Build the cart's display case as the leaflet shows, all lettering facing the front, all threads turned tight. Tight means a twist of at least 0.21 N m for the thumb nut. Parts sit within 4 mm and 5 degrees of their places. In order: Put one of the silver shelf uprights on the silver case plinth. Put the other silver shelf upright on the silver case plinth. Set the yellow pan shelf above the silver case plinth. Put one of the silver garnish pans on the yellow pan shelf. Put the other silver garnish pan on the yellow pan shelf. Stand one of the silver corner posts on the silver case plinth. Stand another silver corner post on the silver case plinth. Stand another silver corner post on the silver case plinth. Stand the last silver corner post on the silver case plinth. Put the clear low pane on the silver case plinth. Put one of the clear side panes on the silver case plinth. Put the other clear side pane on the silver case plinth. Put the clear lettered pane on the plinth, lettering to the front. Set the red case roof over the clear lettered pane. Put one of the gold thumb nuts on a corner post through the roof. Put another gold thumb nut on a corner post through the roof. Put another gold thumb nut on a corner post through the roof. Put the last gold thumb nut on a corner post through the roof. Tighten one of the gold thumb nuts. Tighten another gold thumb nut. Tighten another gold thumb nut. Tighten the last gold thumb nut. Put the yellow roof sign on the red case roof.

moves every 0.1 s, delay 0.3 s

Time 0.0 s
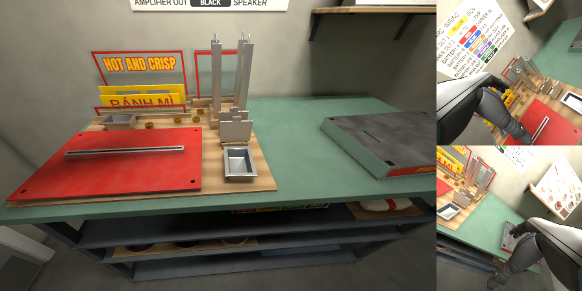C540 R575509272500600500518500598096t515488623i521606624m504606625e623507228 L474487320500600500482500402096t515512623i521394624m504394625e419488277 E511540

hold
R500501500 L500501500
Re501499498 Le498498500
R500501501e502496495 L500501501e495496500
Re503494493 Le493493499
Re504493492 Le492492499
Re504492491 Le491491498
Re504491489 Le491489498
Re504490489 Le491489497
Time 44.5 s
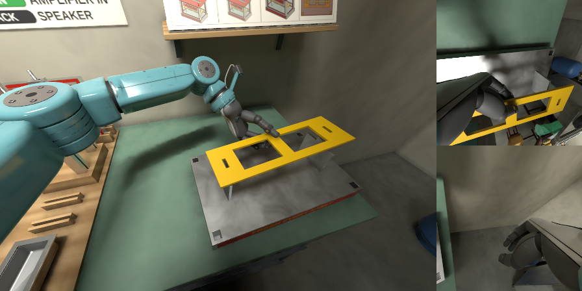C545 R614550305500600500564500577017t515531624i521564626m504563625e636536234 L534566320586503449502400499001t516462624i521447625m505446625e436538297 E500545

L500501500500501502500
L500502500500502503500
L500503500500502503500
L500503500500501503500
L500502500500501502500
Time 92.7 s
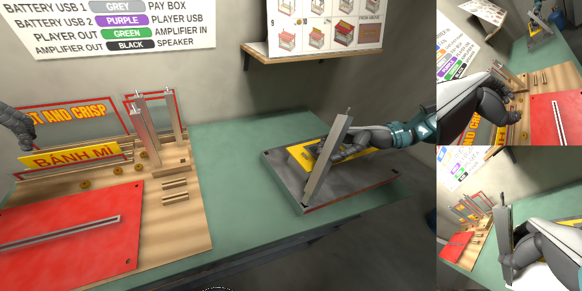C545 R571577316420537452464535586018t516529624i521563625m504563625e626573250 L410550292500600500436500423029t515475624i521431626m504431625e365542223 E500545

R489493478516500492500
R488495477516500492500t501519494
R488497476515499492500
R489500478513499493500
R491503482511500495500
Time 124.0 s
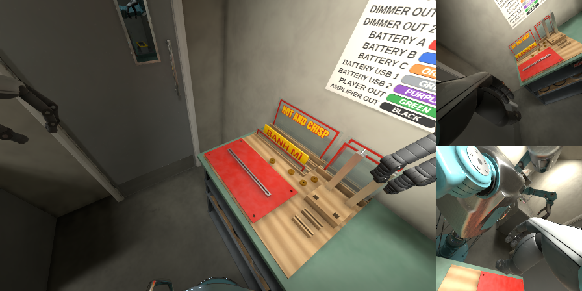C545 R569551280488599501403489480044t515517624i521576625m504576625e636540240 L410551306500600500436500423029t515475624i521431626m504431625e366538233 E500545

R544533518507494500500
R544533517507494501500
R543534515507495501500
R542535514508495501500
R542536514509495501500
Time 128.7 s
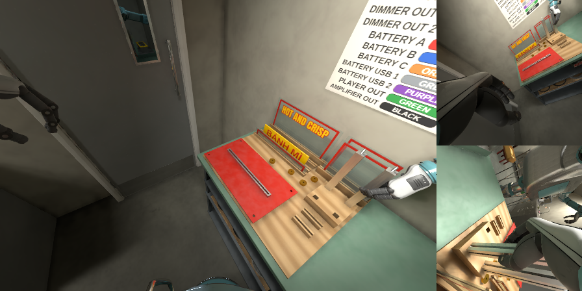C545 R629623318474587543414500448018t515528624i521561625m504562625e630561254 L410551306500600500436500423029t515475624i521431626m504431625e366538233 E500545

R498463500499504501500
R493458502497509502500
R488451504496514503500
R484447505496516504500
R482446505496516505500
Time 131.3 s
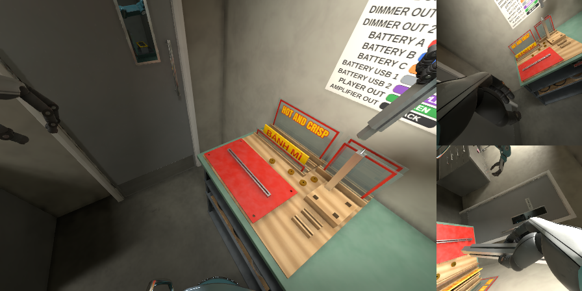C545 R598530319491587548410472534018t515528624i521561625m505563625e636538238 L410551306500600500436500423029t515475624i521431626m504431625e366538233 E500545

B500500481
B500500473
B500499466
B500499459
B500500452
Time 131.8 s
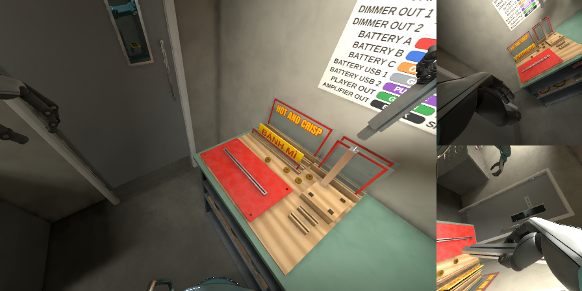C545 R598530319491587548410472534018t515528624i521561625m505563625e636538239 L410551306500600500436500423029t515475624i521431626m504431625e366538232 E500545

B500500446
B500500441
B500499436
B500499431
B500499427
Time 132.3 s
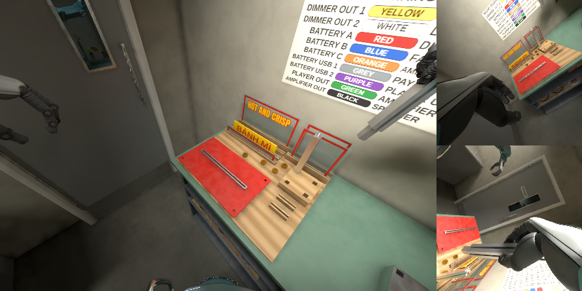C545 R598530319491587548410472534018t515528624i521561625m505563625e636538241 L410551306500600500436500423029t515475624i521431626m504431625e365538230 E500545

B500500424
B500500422
B500499421
B500499420
B500500420
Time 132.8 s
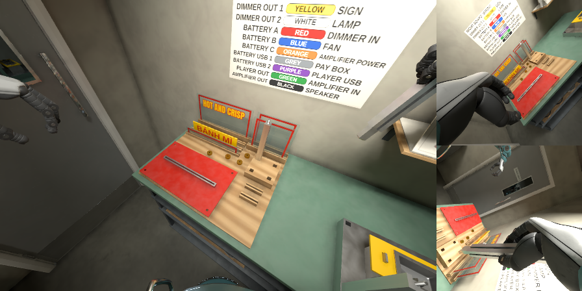C545 R598530319491587548410472534018t515528624i521561625m505563625e636538242 L410551306500600500436500423029t515475624i521431626m504431625e365538229 E500545

B500500421
B500499422
B500499424
B500499428
B500500432
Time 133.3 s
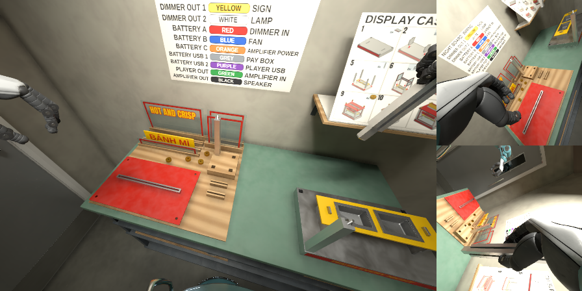C545 R598530319491587548410472534018t515528624i521561625m505563625e636538242 L410551306500600500436500423029t515475624i521431626m504431625e365538229 E500545

B500500436
B501500440
B501499446
B500499452
B500500459
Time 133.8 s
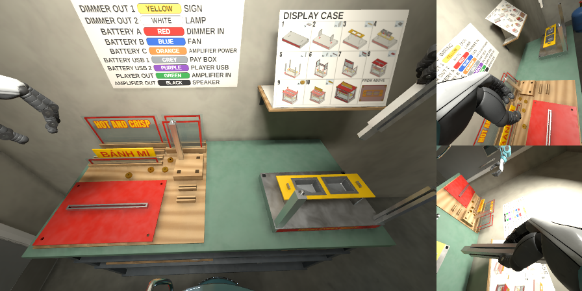C545 R598530319491587548410472534018t515528624i521561625m505563625e636538241 L410551306500600500436500423029t515475624i521431626m504431625e365538230 E500545

B500500466
Rt503519494 B500500473
B500500481
B500500489
hold
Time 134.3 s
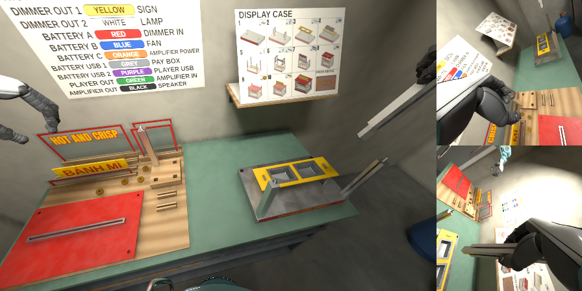C545 R598530319491587548410472534018t515528624i521561625m505563625e636538239 L410551306500600500436500423029t515475624i521431626m504431625e366538232 E500545

hold
hold
hold
hold
R505511512499504501500
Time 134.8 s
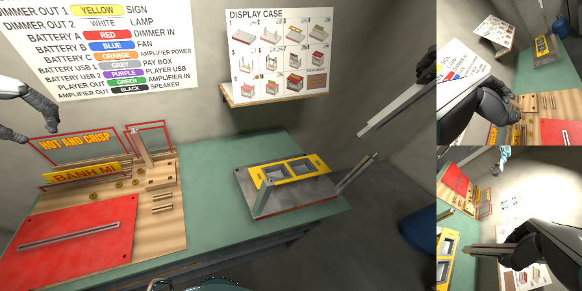C545 R598530319491587548410472534018t515528624i521561625m505563625e636538238 L410551306500600500436500423029t515475624i521431626m504431625e366538233 E500545

R509524525497509502500
R513533533497512503500
R514537535497513504500
R515539535497514504500
R515539534498514504500
R515540533498514504500
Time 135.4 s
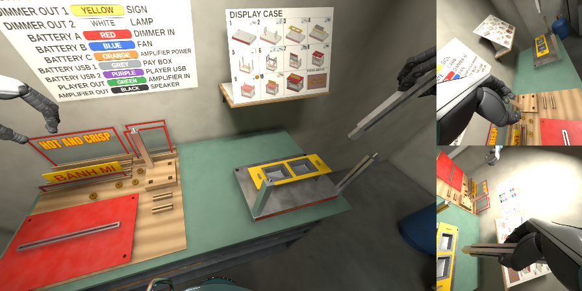C545 R601539328493589546415471544018t515528624i521561625m505563625e636540239 L410551306500600500436500423029t515475624i521431626m504431625e366538233 E500545

R515541532498514504500
R516542532499514504500
R516543531499514504500
R516544529499514504500
R515544527499514504500
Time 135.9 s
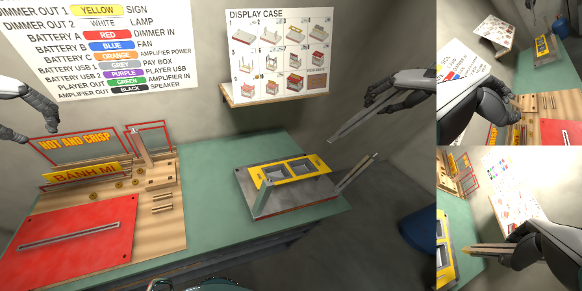C545 R609560346497591542432468565018t515528624i521561625m505563625e635545245 L410551306500600500436500423029t515475624i521431626m504431625e366538233 E500545

R515545526500514504500
R516545525500515504500e492516515
R516545522500515504500e492514515
R514544518500514504500e491516514
R513540514499512503500
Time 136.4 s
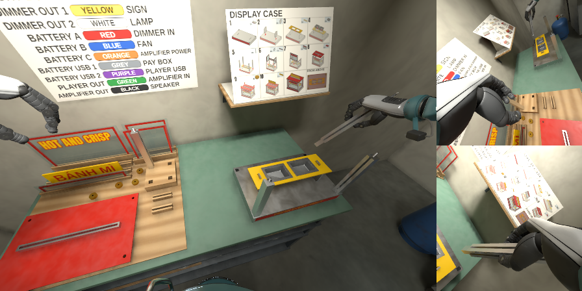C545 R617584362500591540453465581018t515528624i521561625m505562625e632555253 L410551306500600500436500423029t515475624i521431626m504431625e366538233 E500545

R511534511499510502500
R509528509500508501500
R507521507500507501500
R505514504500505501500
R502508502500503501500
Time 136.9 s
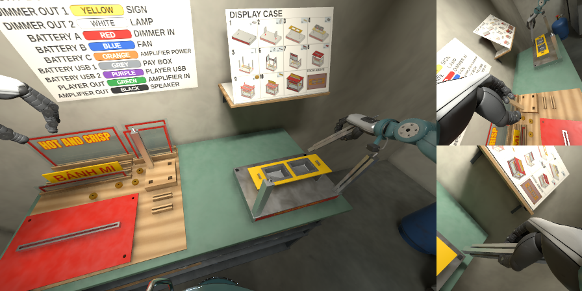C545 R625607371504592538475464590018t515528624i521561625m505562625e627563260 L410551306500600500436500423029t515475624i521431626m504431625e366538233 E500545

R501504501
hold
hold
hold
hold
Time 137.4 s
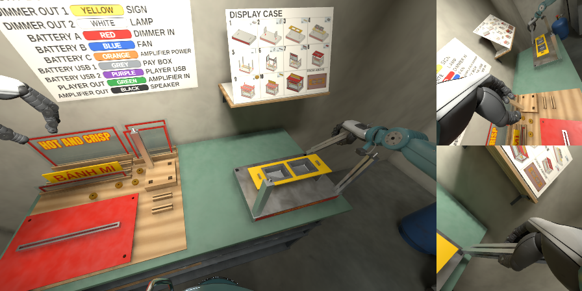C545 R627614373505592538483464592018t515528624i521561625m505562625e624567263 L410551306500600500436500423029t515475624i521431626m504431625e366538233 E500545

R501503500499502502500t501519494i499487495m500495498
R502506501499503505500
R501507502
R501506501
R500506500
R500505500
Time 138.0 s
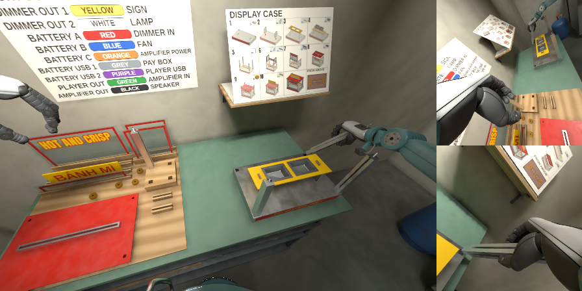C545 R627615373503593537486464592018t515528624i521561625m504563625e624567263 L410551306500600500436500423029t515475624i521431626m504431625e366538233 E500545

R502503499
R505501497
R504499497498500498500
R499498500497500495500
R490496505494500491500
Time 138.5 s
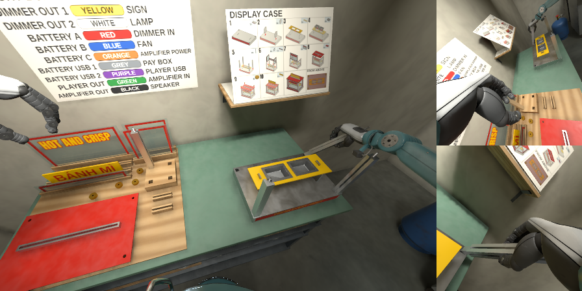C545 R627619373502593537487464592018t514528624i521561625m504563625e622569264 L410551306500600500436500423029t515475624i521431626m504431625e366538233 E500545

R483494509491500487500
R479494512491500485500
R478495513491500484500
R477497514491500484500
R477498514491500484500
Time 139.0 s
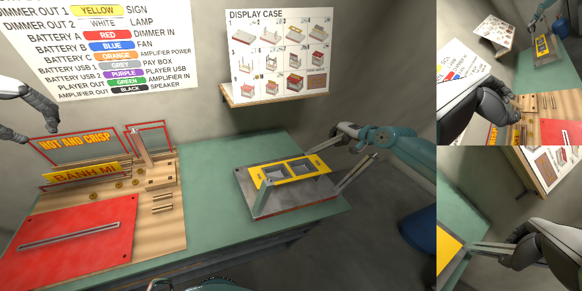C545 R625617374514595529483473595018t515528624i521561625m504562625e622567267 L410551306500600500436500423029t515475624i521431626m504431625e366538233 E500545

R479502513491500486500
R482504511493500489500
R489503506496500493500
hold
hold
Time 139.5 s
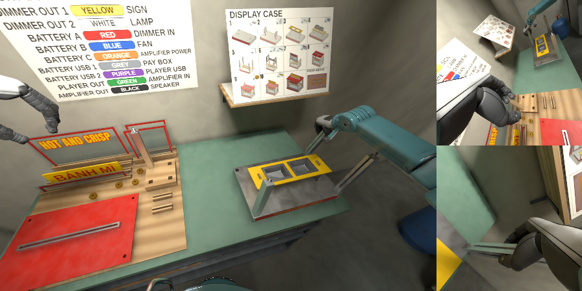C545 R614616381540590514478494597018t515528624i521561625m504562625e612566280 L410551306500600500436500423029t515475624i521431626m504431625e366538233 E500545

hold
hold
R498505501 L507509513500496503500t500503500i500497499m500497500
R498511501499500499500 L514519527500492505500t500507500i500493499m500493500
R497515501498500498500 L520526537499490507500i500493500
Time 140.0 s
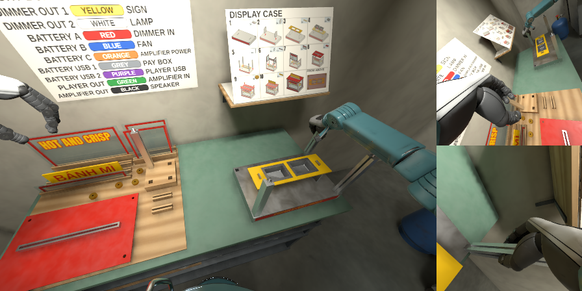C545 R612617382546588511478499598018t515528624i521561625m504562625e608566283 L410551306500600500436500423029t515475624i521431626m504431625e366538233 E500545

R498515501498501498500t502515496i500490497m500496499 L522529540500488508500
R499509500t501505499i500497499m500499500 L522530540501487509500
R498500500t500499500i500501500m500501500 L522531539501487509500
R493486498t500499500i500501500m500501500e505492500 L522532539502487508500
R485473497t500498500i500502500m500502500 L521533539503486508500
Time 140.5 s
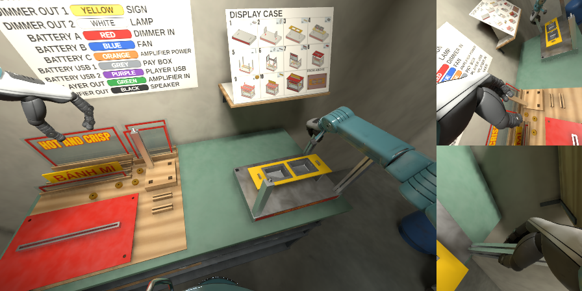C545 R611622383547588509479501598018t515528624i521561625m504563625e605568284 L417561320491600498448493415042t515482624i521424625m504424625e368540248 E500545

R478465493499500503500t500498500i500502500m500502500 L520534538503485509500
R476463488499501506500t500495500i500507500m500506500 L519536536503485510500e530510539
R477464479499502510500i500508500m500507500 L517536535503485510500
R480465470499504512500 L513536533504485510500
R485466463499504513500 L509536528504485509500
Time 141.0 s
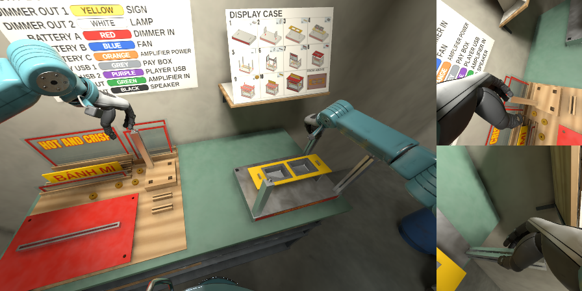C545 R605613381546588509479501598024t515526624i521564625m504565626e608565284 L427579341476597496473489404043t515482624i521424625m504424625e380546272 E500545

R488467460498504513500 L505535525504484509500
R491469457498504512500 L499534522505484510500
R494470457498505511500 L493533518505485510500
R496470456498505511500e521483472 L489530513504486509500
R495470455498505511500e520481470 L487525509503488507500
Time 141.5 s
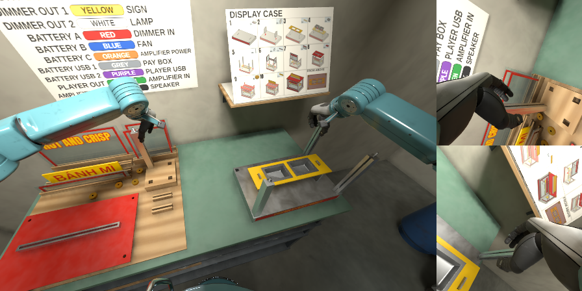C545 R595595365528596506485499599036t515521624i521572625m504572626e619559275 L433597357462592492502492400043t515482624i521424625m504424625e397553288 E500545

R496471455498505511500 L491516505502493504500
R497473456498505510500
R497477462498504508500
R497482470499503507500
R499490483499502504500
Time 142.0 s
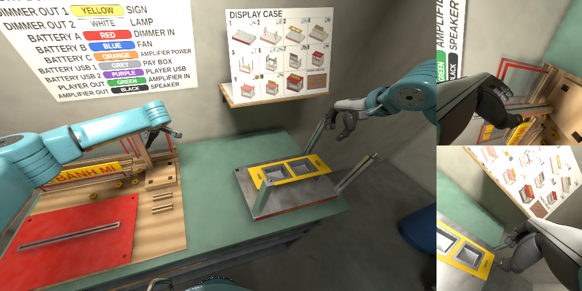C545 R591579341510600502494499600036t515521624i521572625m504572626e630551259 L428611363452587487525499403043t515482624i521424625m504424625e407559293 E500545

R500497494499501502500
hold
R500500501
hold
hold
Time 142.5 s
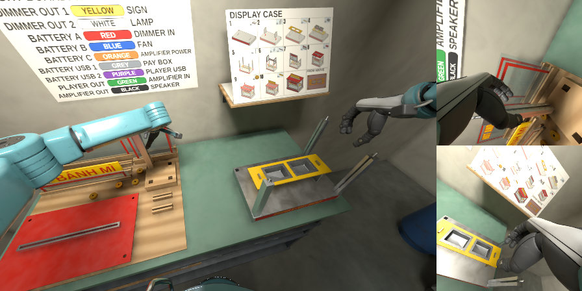C545 R590571328500600500499500600036t515521624i521572625m504572626e634546249 L428611364452587487525500403043t515482624i521424625m504424625e407560293 E500545

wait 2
L494509500500499501500t500496500i500505500m500504500
L489517499t500495500i500504500m500501500
L487520498t500498500i500502500m500501500
L488519498t500497500i500502500m500501500e494505496
L490519497t501491499i500507499m500504500e495504496
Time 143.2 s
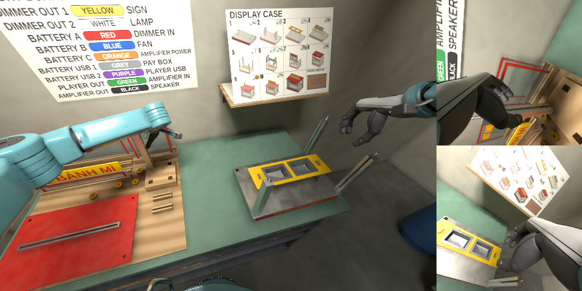C545 R590571328500600500499500600036t515521624i521572625m504572626e634546249 L427613364451586487526500403042t515482624i521424625m504425625e407560293 E500545

L491516498t500500501i500501500m501500500
L494510499t500494499i500505499m500502500
Lt499504500i500497500m500500501
Lm500501500
Lt500500501i500501500m500502500
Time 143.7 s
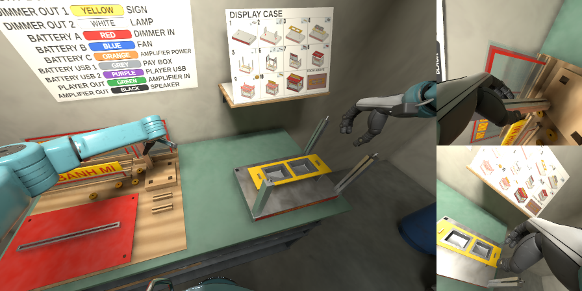C545 R590571328500600500499500600036t515521624i521572625m504572626e634546249 L421623362451586487526500403029t516474624i521431625m504428625e405563290 E500545

Lt500497501m500505500
hold
Lt500495500i500503501m500505500
Lt500494500i500503501m500505500
Li500504501m500505500
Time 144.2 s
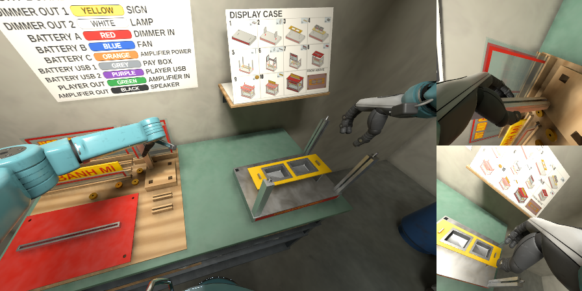C545 R590571328500600500499500600036t515521624i521572625m504572626e634546249 L420624362451586487526500403029t515475625i521431625m504430625e405564290 E500545

Lt500500499i500506500m500501500
Lt500495499i500504499m500502499
Lt501487496i499508497m500504498
Lt502479494i499511496m500506498
Lt502478493i499512496m500506498
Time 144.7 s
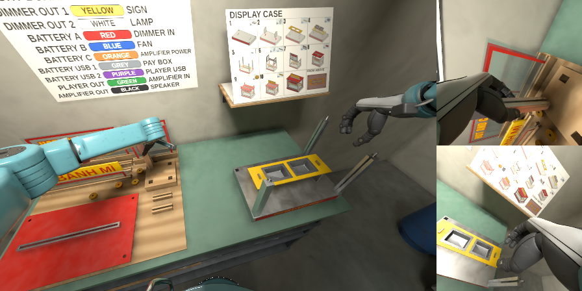C545 R590571328500600500499500600036t515521624i521572625m504572626e634546249 L420624362451586487526500403021t515471625i521435626m504435626e405564290 E500545

Lm500507497
Li500513496
hold
hold
L500486500
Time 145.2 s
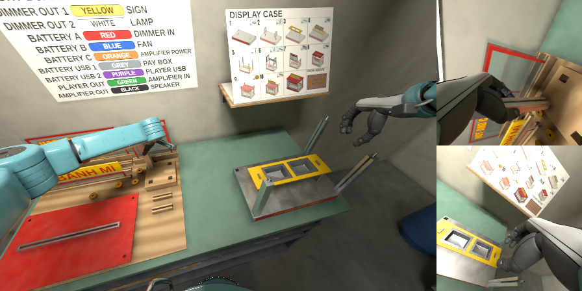C545 R590571328500600500499500600036t515521624i521572625m504572626e634546249 L420624362451586487526500403019t515470624i521436626m504436625e405564290 E500545

L501473500
L502467501500502499500
L506469501500505498500
L511476502500510496500
L517484503499515494500
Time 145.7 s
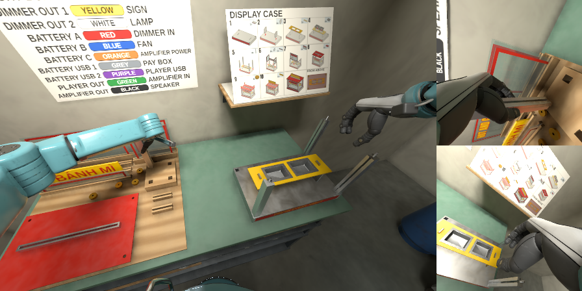C545 R590571328500600500499500600036t515521624i521572625m504572626e634546249 L420618362451586487526500403018t515470625i522436626m504436625e403562290 E500545

L521491503499517493500
L523493504499517493500
L525495504500517493500e496497498
L528496503500518492500e497496499
L529498503500518493500
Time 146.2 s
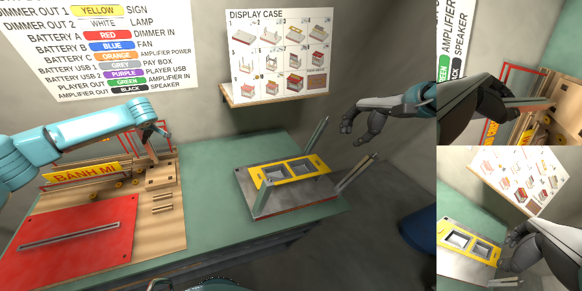C545 R590571328500600500499500600036t515521624i521572625m504572626e634546249 L428608364457590496505498400018t515470625i522436626m504436625e399557288 E500545

L530499503500517493500
L532500503500517492500
L532501503501517492500
L532501502501517493500
L533502502501517493500
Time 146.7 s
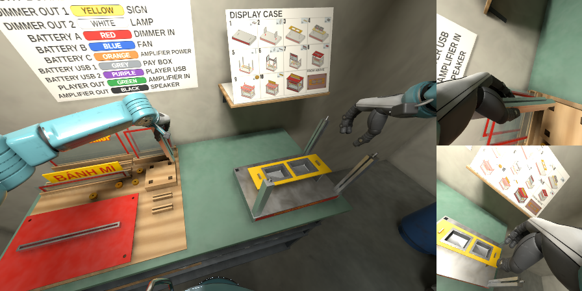C545 R590571328500600500499500600036t515521624i521572625m504572626e634546249 L443606366469595508473499404018t515470625i522436626m504436625e399557288 E500545

L535502501502517492500
L535503501502517492500e508503504
L535503500502517493500
L536504500502517493500
L537504499502517492500
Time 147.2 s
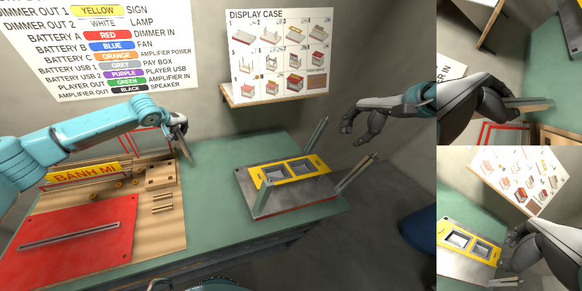C545 R590571328500600500499500600036t515521624i521572625m504572626e634546249 L461607368487598517444507417018t515470625i522436626m504436625e402559289 E500545

L537505499503516492500
L538506498503516492500
L539506497503517492500
L537506497504516492500
L534506497504514493500
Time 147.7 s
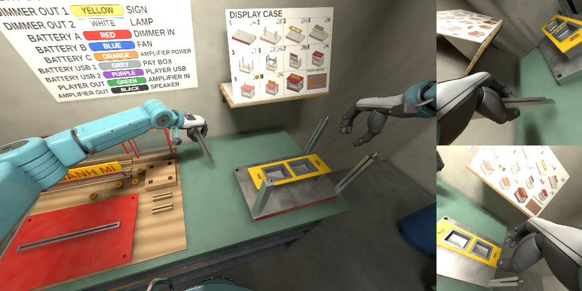C545 R590571328500600500499500600036t515521624i521572625m504572626e634546249 L482610368506597522423519439019t515470625i522436626m504436625e409563293 E500545

L529506496504511495500
L523505497503509496500
L515503498502506497500
L508502498501504498500
L504501499
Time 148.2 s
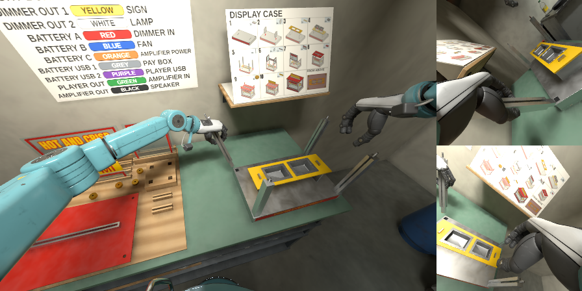C545 R590571328500600500499500600036t515521624i521572625m504572626e634546249 L501613367525594524413533462019t515470625i522436626m504436625e421570295 E500545

L501500500
hold
hold
hold
L499503500500501499500
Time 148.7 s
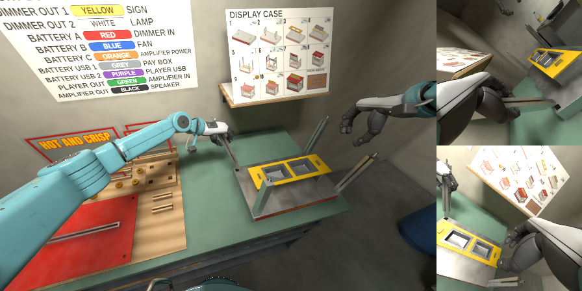C545 R590571328500600500499500600036t515521624i521572625m504572626e634546249 L506614366530592524412536469019t515470625i522436626m504436625e425573295 E500545

L498507500500502499500
L499508500500502499500
L500506500
L501506500
L499506500
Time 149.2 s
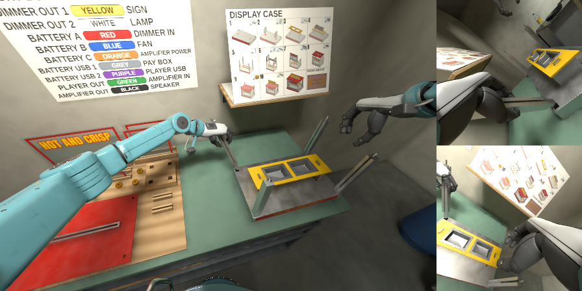C545 R590571328500600500499500600036t515521624i521572625m504572626e634546249 L506616366531592523412537470019t515470625i522436626m504436625e426574294 E500545

L497504502
L495501503
L497499502501500502500
L500497499503500505500t500479493m501506498e495490504
L509495495506500510500
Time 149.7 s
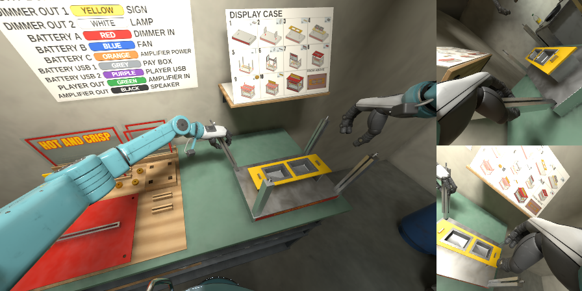C545 R590571328500600500499500600036t515521624i521572625m504572626e634546249 L505619367531592523412537471019t515470625i522436626m504436625e427576293 E500545

L516494491508500514500
L521494487509500516500
L522495486509500516500
L522497486509500516500
L522499487509500515500
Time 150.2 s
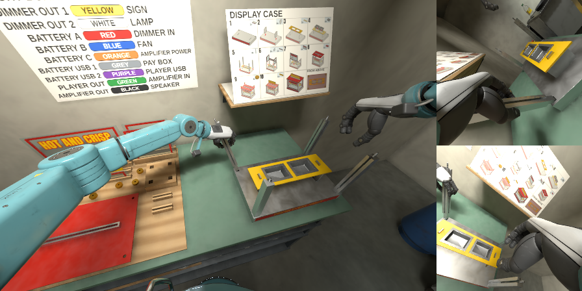C545 R590571328500600500499500600036t515521624i521572625m504572626e634546249 L509617365516593532407525474019t515470625i522436626m504436625e426570296 E500545

L521502488508500514500
L518504489506500511500
L511503494504500507500
hold
hold
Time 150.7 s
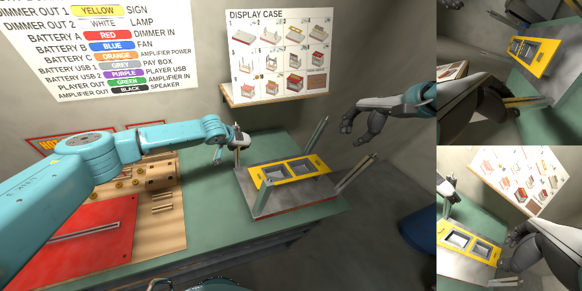C545 R590571328500600500499500600036t515521624i521572625m504572626e634546250 L520616359491588546403503476019t515470625i522436626m504436625e435563300 E500545

hold
hold
L501506499
L501512498500500501500
L502516498501500502500
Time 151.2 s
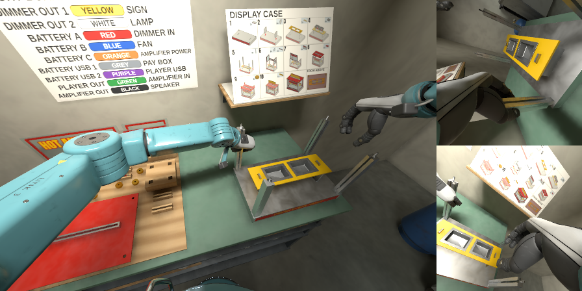C545 R590571328500600500499500600036t515521624i521572625m504572626e634546249 L521617358488587548403500476019t515470625i522436626m504436625e439563300 E500545

L502515499501499502500t501484495i499510497m500504499
L501509499t500495499i500503499m500502500
Lt500501500i500499500m500499500
L500501499t500501500i500499500m500499500
Lt500502500i500498500m500498500
